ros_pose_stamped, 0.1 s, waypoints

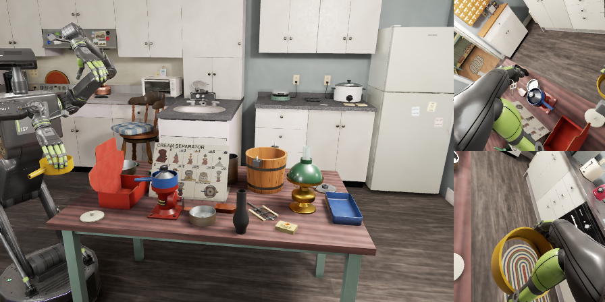R 525 -121 311, 0 0 -100, 99 -13 0, 96, tips 15 -18 120, 21 110 121, 4 109 124, -12 106 122, -28 103 103. L 482 80 611, 0 0 -100, -100 0 0, 96, tips 15 29 113, 21 -122 114, 4 -122 115, -13 -123 111, -29 -119 91. Base. Camera 1798 -747 748, -56 78 -30, 81 58 1
right_pose: {position: {x: 0.5254, y: -0.1210, z: 0.3112}, orientation: {x: 0.753, y: 0.658, z: -0.001, w: 0.001}}
right_gripper: {position: 0.0960}
right_thumb: {thumb_x: 0.0151, thumb_y: -0.0179, thumb_z: 0.1201}
right_index: {index_x: 0.0214, index_y: 0.1097, index_z: 0.1213}
right_middle: {middle_x: 0.0043, middle_y: 0.1092, middle_z: 0.1243}
right_ring: {ring_x: -0.0124, ring_y: 0.1060, ring_z: 0.1218}
right_little: {little_x: -0.0281, little_y: 0.1033, little_z: 0.1028}
left_pose: {position: {x: 0.4821, y: 0.0803, z: 0.6107}, orientation: {x: 0.707, y: -0.707, z: 0.001, w: 0.000}}
left_gripper: {position: 0.0960}
left_thumb: {thumb_x: 0.0151, thumb_y: 0.0286, thumb_z: 0.1133}
left_index: {index_x: 0.0207, index_y: -0.1216, index_z: 0.1141}
left_middle: {middle_x: 0.0043, middle_y: -0.1221, middle_z: 0.1149}
left_ring: {ring_x: -0.0125, ring_y: -0.1228, ring_z: 0.1113}
left_little: {little_x: -0.0288, little_y: -0.1187, little_z: 0.0906}
base: {forward: 0.0000, left: 0.0000, turn_left: 0.000}

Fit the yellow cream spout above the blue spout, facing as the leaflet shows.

right_pose: {position: {x: 0.5260, y: -0.1212, z: 0.3114}, orientation: {x: 0.753, y: 0.658, z: -0.002, w: -0.002}}
right_thumb: {thumb_x: 0.0122, thumb_y: -0.0041, thumb_z: 0.1230}
right_index: {index_x: 0.0209, index_y: 0.0943, index_z: 0.1257}
right_middle: {middle_x: 0.0042, middle_y: 0.0973, middle_z: 0.1256}
right_ring: {ring_x: -0.0116, ring_y: 0.0990, ring_z: 0.1235}
right_little: {little_x: -0.0281, little_y: 0.1029, little_z: 0.1030}
left_pose: {position: {x: 0.4821, y: 0.0786, z: 0.6104}, orientation: {x: 0.707, y: -0.707, z: 0.000, w: 0.000}}
left_thumb: {thumb_x: 0.0155, thumb_y: 0.0288, thumb_z: 0.1131}
left_index: {index_x: 0.0208, index_y: -0.1225, index_z: 0.1133}
left_middle: {middle_x: 0.0043, middle_y: -0.1220, middle_z: 0.1149}
left_ring: {ring_x: -0.0129, ring_y: -0.1226, ring_z: 0.1119}
left_little: {little_x: -0.0285, little_y: -0.1187, little_z: 0.0914}
base: {forward: 0.0020, left: -0.0261, turn_left: 0.042}
